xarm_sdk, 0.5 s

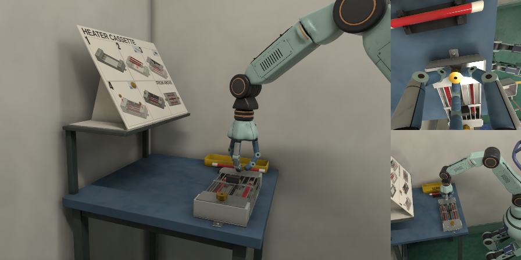R 471 -144 68, 0 0 -100, -84 54 0, 22, tips 0 -19 146, 16 9 146, -16 9 146. Base. Camera 215 718 345, 43 -88 -18, -90 -44 3
arm.set_servo_cartesian([471.0, -144.0, 67.9, 179.8, -0.1, -122.6])
arm.set_gripper_position(129)
arm.move_thumb(0.0, -19.3, 146.1)
arm.move_index(16.3, 9.3, 145.8)
arm.move_middle(-15.6, 9.5, 146.0)
base.move(0.0, 0.0, 0.0)

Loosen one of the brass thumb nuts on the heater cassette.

arm.set_servo_cartesian([471.3, -144.9, 68.2, 179.8, 0.0, -167.6])
arm.set_gripper_position(222)
arm.move_thumb(0.0, -27.2, 146.3)
arm.move_index(21.9, 12.7, 146.2)
arm.move_middle(-23.5, 13.3, 146.2)
base.move(-0.1, 0.0, 0.0)
